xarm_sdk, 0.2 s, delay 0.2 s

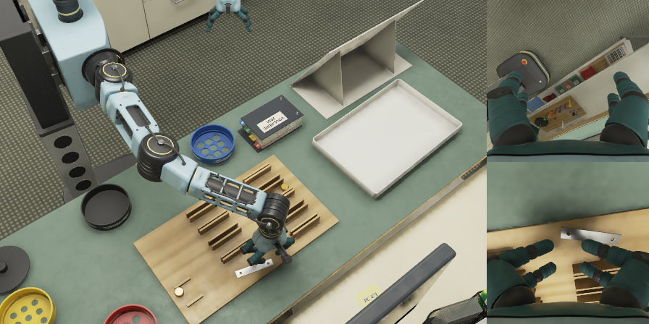R 251 -749 38, -5 0 -100, -100 -1 5, 32, tips 19 -24 109, 19 24 109, -19 24 109, -19 -24 109. L 569 49 107, 0 1 -100, 88 -48 0, 112, tips 19 72 127, 19 -72 127, -19 -72 127, -19 73 127. Base. Camera -91 -1235 1297, 28 51 -81, 87 -49 0
right.set_servo_cartesian([250.5, -749.0, 37.8, 177.0, 0.0, -89.3])
right.set_gripper_position(245)
right.move_thumb(18.6, -24.3, 109.0)
right.move_index(18.6, 24.1, 108.9)
right.move_middle(-18.6, 24.4, 109.1)
right.move_ring(-18.6, -24.1, 108.8)
left.set_servo_cartesian([568.9, 49.4, 106.9, -179.8, -0.5, 61.1])
left.set_gripper_position(850)
left.move_thumb(18.9, 72.1, 127.0)
left.move_index(18.6, -72.4, 127.4)
left.move_middle(-18.6, -72.3, 127.3)
left.move_ring(-18.6, 72.5, 127.0)
base.move(0.0, 0.0, 0.0)

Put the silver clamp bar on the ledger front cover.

right.set_servo_cartesian([250.2, -748.7, 6.2, 169.2, -0.3, -89.3])
right.set_gripper_position(247)
right.move_index(18.6, 24.3, 108.9)
right.move_middle(-18.6, 24.6, 109.2)
right.move_ring(-18.6, -24.3, 108.8)
left.set_servo_cartesian([570.1, 49.1, 106.1, -179.7, -0.4, 61.1])
left.move_thumb(18.9, 73.0, 126.7)
left.move_index(18.6, -72.7, 126.9)
left.move_middle(-18.6, -72.5, 127.0)
left.move_ring(-18.6, 72.5, 126.7)
